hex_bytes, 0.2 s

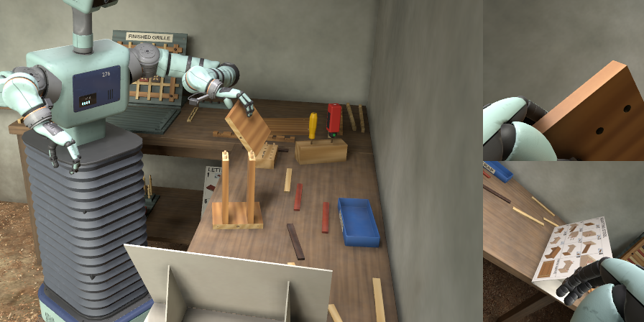R -418 570 1219, 0 100 0, 89 0 -45, 45, tips 13 10 104, 18 68 106, 4 68 105. L 23 588 1660, 55 82 -17, -72 57 40, 13, tips 13 -26 104, 17 -51 105, 4 -52 105. Base. Camera 893, 1 41 91, 100 -2 0

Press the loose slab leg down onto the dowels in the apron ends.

7FC7FF80280080080072F8008008008008008008008008008838126DD99B78678EFFF800800800800800800800800800800800800
